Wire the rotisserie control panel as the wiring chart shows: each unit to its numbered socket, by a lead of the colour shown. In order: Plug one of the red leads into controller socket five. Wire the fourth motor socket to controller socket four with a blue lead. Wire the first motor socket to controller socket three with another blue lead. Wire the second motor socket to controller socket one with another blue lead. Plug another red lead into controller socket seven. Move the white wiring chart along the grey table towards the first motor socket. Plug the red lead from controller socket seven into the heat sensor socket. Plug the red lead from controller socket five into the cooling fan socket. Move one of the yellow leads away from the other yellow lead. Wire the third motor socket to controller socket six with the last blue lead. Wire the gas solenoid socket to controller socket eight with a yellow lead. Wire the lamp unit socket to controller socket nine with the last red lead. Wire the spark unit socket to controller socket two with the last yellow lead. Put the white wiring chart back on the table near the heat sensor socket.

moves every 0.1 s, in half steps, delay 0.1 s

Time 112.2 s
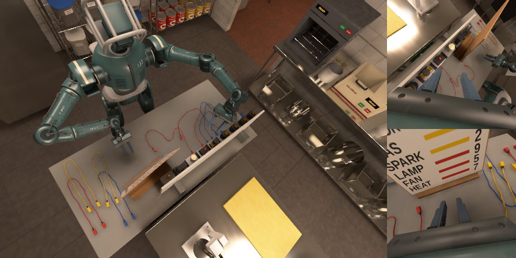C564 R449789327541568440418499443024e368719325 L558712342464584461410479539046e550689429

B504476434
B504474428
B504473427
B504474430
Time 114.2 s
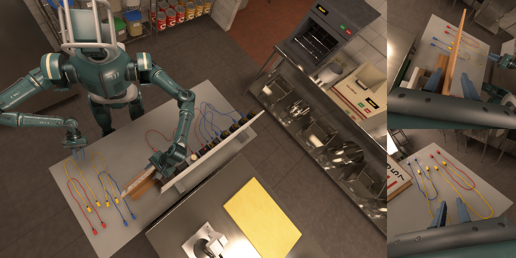C564 R388789316515568429402500478024e312719345 L489727291452585477430479569046e526696376

L500510502e502496500
hold
L498498500500500500460
L500500500500500500460
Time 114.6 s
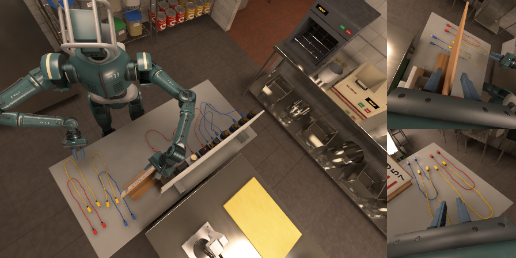C564 R388789316515568429402500478024e312719345 L489730291452585477431479569046e527696377

L500500500500500500460
L500500500500500500464
hold
hold
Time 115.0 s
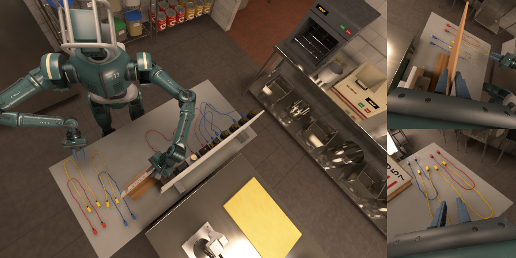C564 R388789316515568429402500478024e312719345 L489730291452585477431479569008e527696377

hold
hold
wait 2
L500470502
L498444508
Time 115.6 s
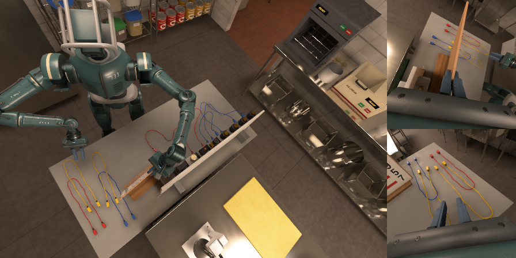C564 R388789316515568429402500478024e312719345 L489730291452585477431479569005e527697377

L484434533500502502500
L472446563500508502500
L467466585500512502500e540488552
L465482595500516502500e541492556
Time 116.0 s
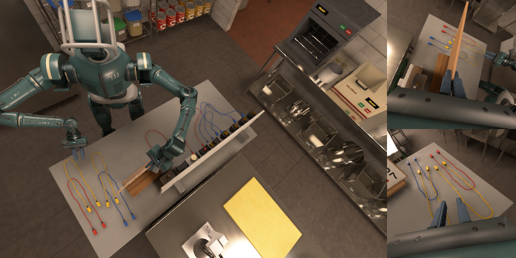C564 R388789316515569429402500478024e312719346 L485718300452585479433480571005e531692384

L464492599502518502500e539500556
L463492600504518501500e532502548
L464492599502518500500e528502547
L464492599502518502500e526504547
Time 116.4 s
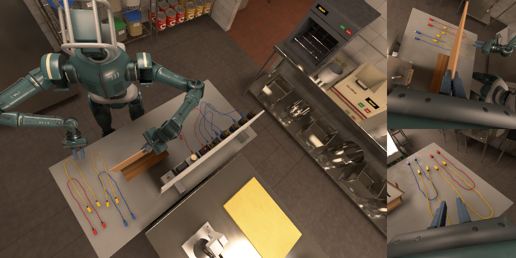C564 R388789316515568429402500478024e312719346 L479717318450585484441480578005e537692392

L464492599502518502500e523506544
L463490600502518502500e520504541
L463492600500518500500e518504541
L464492597500518500500e515504536
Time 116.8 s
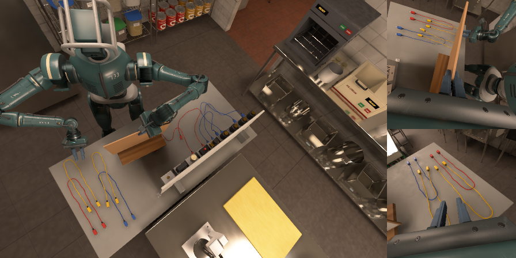C564 R388789316515569429402500478024e312719345 L471716339448585490451480585005e542693402

L469494585502516502500e508500528
L475492568502514502500
L485494540
hold
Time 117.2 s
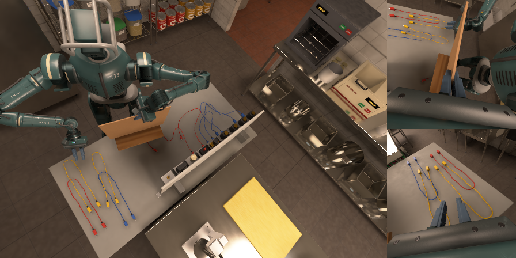C564 R388789316515569429402500478024e312719345 L464716357447585496461480590005e545693409

hold
hold
hold
L500498502504500501500 B500501501
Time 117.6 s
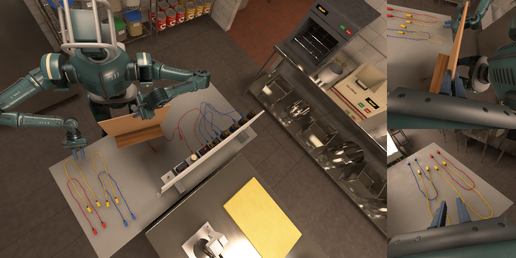C564 R388789316515569429402500478024e312719345 L464716359447585496462480590005e545693409

B499503507
B499507519
B498511533
B497516546
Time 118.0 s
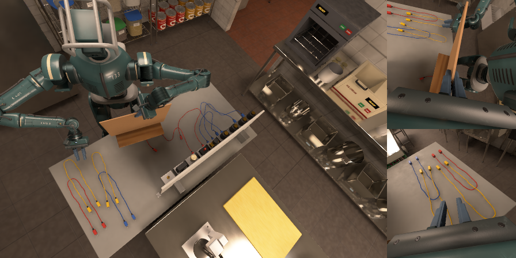C564 R392789316517569429403500476024e315719344 L466716360447585496460479589005e546693413

L504496501 B495520557
B495523565
B494524572
B494525576
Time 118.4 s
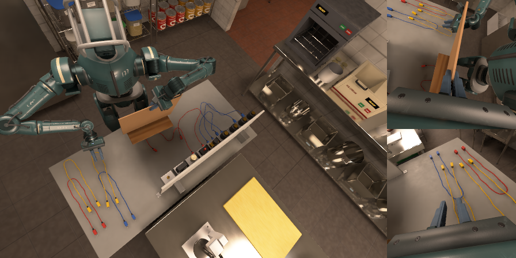C564 R418789318528569433408500461024e338719333 L484716373449585488446479582005e555693438

B494526577
B494526574
B494524570
B495522564
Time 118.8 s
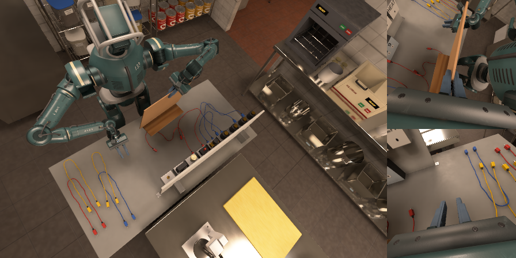C564 R457789328544569442421499439024e379719322 L508716399453585475428479566005e559693483

B496519555
B497515544
B498510531
B499506518
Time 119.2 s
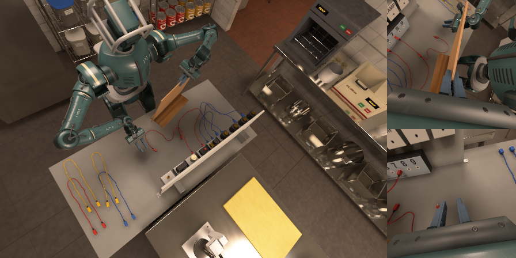C564 R477789339552569449430499429024e398719321 L518716416457585469419479555005e558693502

hold
hold
hold
hold
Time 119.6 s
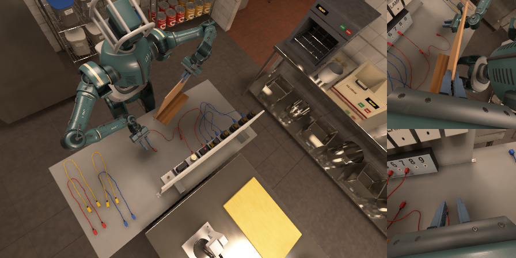C564 R481789341553569450432500427024e402719321 L519716419458585468417479552005e557693507

hold
L526498519501490501500
L552498539501480501500
L573498555500474500500
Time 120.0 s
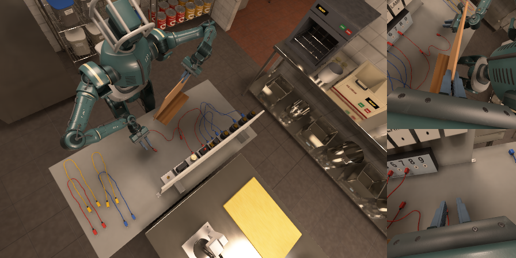C564 R481789341553569450432500427024e402719321 L521716420459585467416479550005e556694508

L577498560500472500500
L580500560501472501500
L581500559500472503500
L582500560500470503500
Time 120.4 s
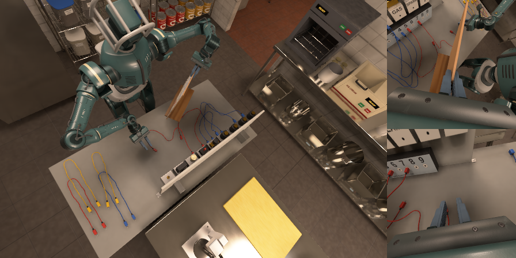C564 R481789341553568450432500426024e402719321 L537716432467585460408479533005e552701522

L581498561499470501500
L578498561500472500500
L580498560500470500500
L581500561500470503500
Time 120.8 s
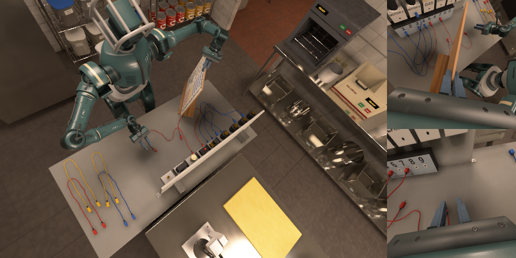C564 R481789341553568450432500426024e402719321 L555716445476585453403480512005e546708532

L581500561500470503500
L579498563499470501500
L578498561500468500500
L579498563499468501500
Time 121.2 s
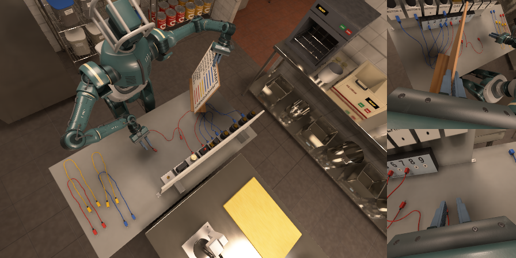C564 R481789341553568450432500426024e402719321 L572717458487585449403479491005e542711537

L579498563499468501500
L578498564499468501500
L578500561501468501500
L579500550500468500500
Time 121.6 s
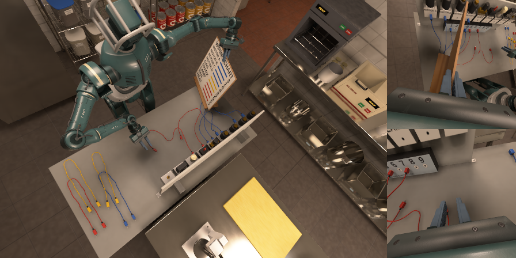C564 R481789341553568450432500426024e402719321 L589717472499585447408479468005e540712539

L578504534500470500500
L573508512499474501500
L564512490499482501500
L555514468500488500500
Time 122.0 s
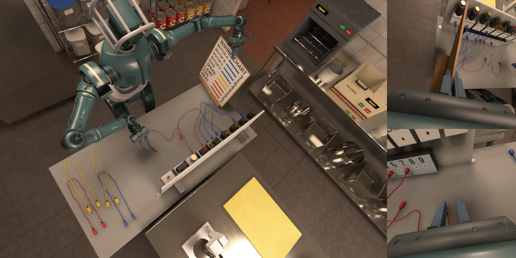C564 R481789341553568450432500426024e402719321 L606719480510585449417479448005e542711536

Re501500499 L548514458500490500500e522480471
L545516451499490501500
L542514451499492501500
L539518451501494501500
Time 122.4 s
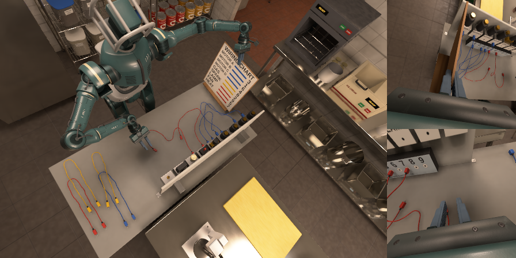C564 R482789341553568450432500427024e402719321 L617722472515585449422479442005e547707530

L535516452501494501500
L529514460500494500500
L522514471
L519514477e511492476
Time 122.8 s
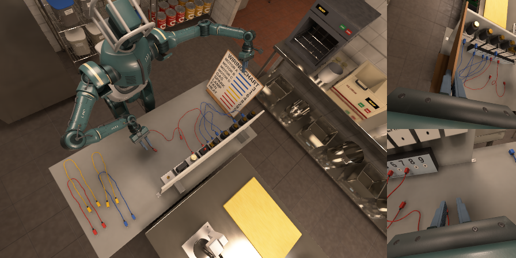C564 R481789341553569450432500426024e402719321 L625727462518585450425479438005e552706522

L515514478e506492480
L509506486
hold
hold
